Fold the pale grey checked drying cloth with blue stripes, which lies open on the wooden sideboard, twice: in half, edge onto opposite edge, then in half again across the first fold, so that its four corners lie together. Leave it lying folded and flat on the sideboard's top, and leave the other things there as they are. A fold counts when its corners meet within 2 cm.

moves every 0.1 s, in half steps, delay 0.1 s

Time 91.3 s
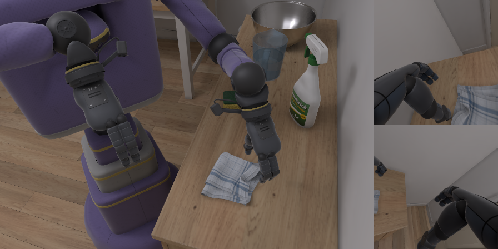C544 R463598345501600500546500411083t517489604i526592607m507592607e379552343 L529640362498600506463494593066t517501605i526419606m507419606e517617450

L503470577491500497500
L502478561
L499486534497502499500
L498494511
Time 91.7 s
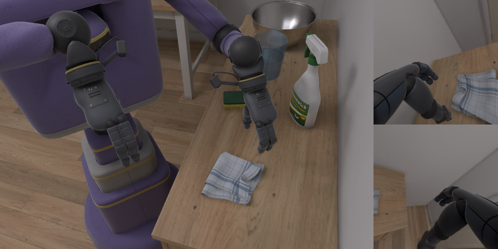C544 R463598345501600500546500411083t517489604i526592607m507592607e379552343 L531635377500600500463500593067t517501605i526419606m507419606e520619467

hold
hold
hold
hold
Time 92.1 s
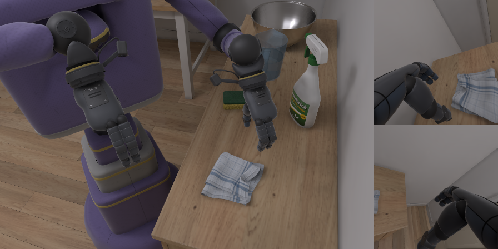C544 R464598345501600500546500411083t517489604i526592607m507592607e379552343 L531635378500600500463500593067t517501605i526419606m507419606e521619469

hold
hold
hold
hold
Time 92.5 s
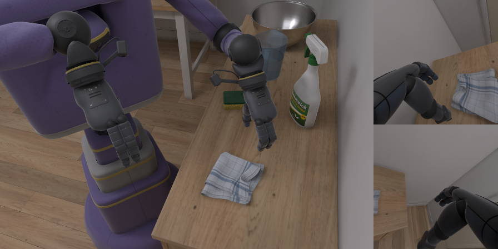C544 R464598345501600500546500411083t517489604i526592607m507592607e379552343 L531635378500600500463500593067t517501605i526419606m507419606e521619468

done
